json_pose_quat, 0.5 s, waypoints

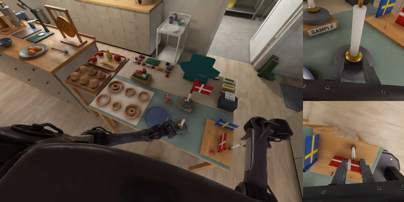R 456 -421 174, 0 0 -100, -97 -25 0, 28. L 483 -55 41, 60 -60 -53, -71 -71 0, 40. Base. Camera 119 21 845, 54 18 -82, 32 -95 0
{"right": {"position": [0.456, -0.421, 0.174], "rotation": [0.001, 0.791, -0.612, -0.001], "gripper": 0.028}, "left": {"position": [0.483, -0.055, 0.041], "rotation": [0.186, 0.807, -0.335, 0.449], "gripper": 0.040}, "base": [0.000, 0.000, 0.000]}

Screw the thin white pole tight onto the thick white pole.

{"right": {"position": [0.457, -0.422, 0.108], "rotation": [0.001, 0.789, -0.615, 0.001]}, "left": {"position": [0.479, -0.051, 0.026], "rotation": [0.179, 0.816, -0.339, 0.433]}}
